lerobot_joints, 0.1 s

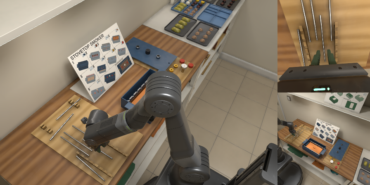R joints -25 32 102 0 46 25, 460 113 56, 0 0 -100, -1 -100 0, 24. Torso joints 396. Base. Camera 95 477 1036, 31 -58 -75, -84 -54 7
{"j1.pos": -24.8, "j2.pos": 32.2, "j3.pos": 102.1, "j4.pos": -0.2, "j5.pos": 45.6, "j6.pos": 25.4, "grip.pos": 21, "t1.pos": 395.8, "forward.pos": 0.0, "left.pos": 0.0, "turn_left.pos": 0.0}

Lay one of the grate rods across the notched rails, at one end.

{"j1.pos": -24.4, "j2.pos": 34.4, "j3.pos": 102.5, "j4.pos": 0.4, "j5.pos": 43.1, "j6.pos": 23.9, "grip.pos": 21, "t1.pos": 395.7, "forward.pos": 0.1, "left.pos": 0.1, "turn_left.pos": 0.0}
